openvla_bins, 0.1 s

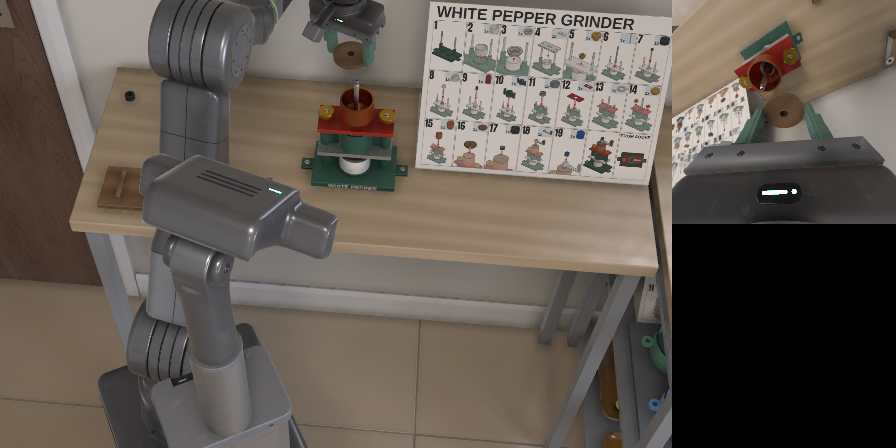R 24 -284 1604, 7 46 89, -88 -39 27, 57. Base. Camera 1372, 1 -59 -80

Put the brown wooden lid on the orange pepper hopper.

131 135 122 128 124 122 109 128 128 128
